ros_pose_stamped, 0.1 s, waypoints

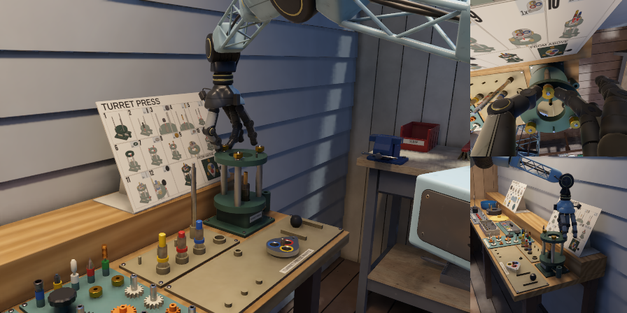R 970 49 234, 1 -4 -100, 24 -97 4, 19, tips 0 -23 176, 30 95 176, 0 19 178, -30 95 176. Camera -99 604 488, 85 -47 -24, -48 -88 2
pose: {position: {x: 0.9704, y: 0.0485, z: 0.2336}, orientation: {x: 0.992, y: 0.122, z: 0.000, w: 0.019}}
gripper: {position: 0.0193}
thumb: {thumb_x: 0.0000, thumb_y: -0.0232, thumb_z: 0.1758}
index: {index_x: 0.0303, index_y: 0.0951, index_z: 0.1758}
middle: {middle_x: 0.0000, middle_y: 0.0194, middle_z: 0.1778}
ring: {ring_x: -0.0303, ring_y: 0.0948, ring_z: 0.1763}

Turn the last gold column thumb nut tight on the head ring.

pose: {position: {x: 0.9703, y: 0.0487, z: 0.2343}, orientation: {x: 0.998, y: 0.058, z: 0.000, w: 0.019}}
gripper: {position: 0.0051}
thumb: {thumb_x: 0.0000, thumb_y: -0.0001, thumb_z: 0.1662}
index: {index_x: 0.0303, index_y: 0.0951, index_z: 0.1757}
middle: {middle_x: 0.0000, middle_y: -0.0156, middle_z: 0.1604}
ring: {ring_x: -0.0303, ring_y: 0.0946, ring_z: 0.1764}
